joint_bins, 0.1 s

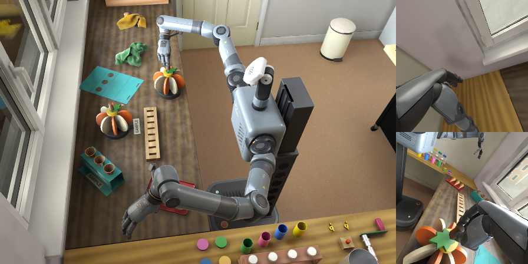R joints 73 107 -84 66 153 -95 -94, 406 -584 221, -3 12 -99, 34 93 11, 6, tips 19 34 123, 25 64 126, 6 49 124, -14 43 56. L joints 77 87 -40 70 -106 90 -156, 603 452 426, 0 0 -100, -91 -42 0, 96, tips 17 13 122, 29 -106 123, 6 -107 125, -18 -107 121. Torso joints 612. Base. Camera 519 968 1541, -12 -61 -78, -99 16 3

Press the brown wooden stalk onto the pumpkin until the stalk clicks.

127 128 128 128 128 129 127 0 128 128 128 128 128 128 128 128 128 128 128 128 128 128 128 128 128 128 128 255 128 128 128 128 128 128 128 128 128 128 128 128 128 128 128 128
